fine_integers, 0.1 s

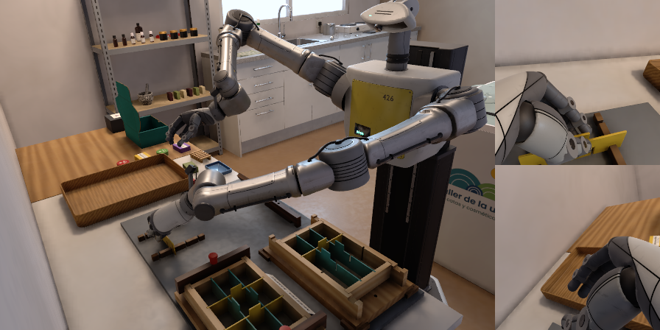R 658 -348 1025, 79 20 -57, 24 -97 0, 30, tips 15 28 134, 25 73 135, 7 74 135, -11 44 71. L 805 -189 842, -4 -61 -79, -100 0 5, 1, tips 17 -41 135, 26 -58 136, 7 -58 136, -11 -43 71. Base. Camera 1069 687 1449, -49 -75 -43, -82 57 -6
65839,-34782,102515,-26734,-3296,-13904,2960,1481,2771,13405,2548,7328,13542,722,7375,13522,-1074,4377,7146,80533,-18941,84204,18386,-18136,5811,84,1685,-4066,13478,2601,-5780,13576,710,-5759,13581,-1065,-4308,7121,0,0,0

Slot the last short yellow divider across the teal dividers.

65849,-34774,102512,-26730,-3293,-13904,2968,1497,2781,13407,2546,7331,13540,720,7332,13521,-1076,4375,7155,80526,-18972,84178,18387,-18134,5806,0,1789,-5082,13070,2505,-5522,13430,612,-5385,13367,-1065,-4308,6814,1,13,0
